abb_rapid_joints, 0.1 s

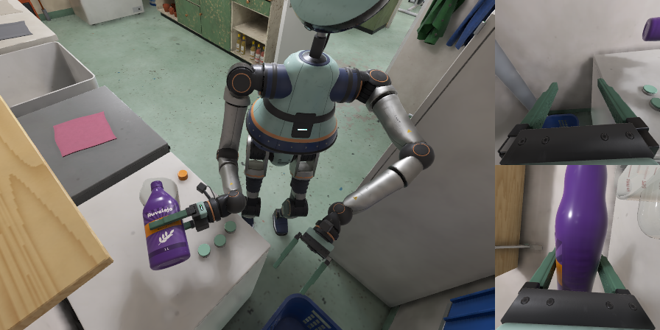R joints 19 8 -6 96 -72 -76 -27, 521 -451 189, 40 -92 -2, -4 0 -100, 61. L joints 83 15 -110 77 -15 -19 -71, 628 -90 147, 68 -67 -30, -70 -71 0, 80. Torso joints 390. Camera 799 -258 829, -63 7 -78, 2 100 7
T_ROB_R: MoveAbsJ [18.7,8.3,-5.9,96.1,-71.7,-75.5,-27.0], vmax, fine, tool0;
T_ROB_R: g_MoveTo 61.0;
T_ROB_L: MoveAbsJ [83.1,14.8,-109.8,76.7,-14.6,-18.6,-70.8], vmax, fine, tool0;
T_ROB_L: g_MoveTo 80.0;
Set_torso [389.9];

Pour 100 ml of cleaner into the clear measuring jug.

T_ROB_R: MoveAbsJ [18.7,8.3,-5.9,96.3,-71.7,-75.5,-27.2], vmax, fine, tool0;
T_ROB_R: g_MoveTo 51.1;
T_ROB_L: MoveAbsJ [83.0,14.9,-109.8,76.9,-14.6,-18.6,-70.8], vmax, fine, tool0;
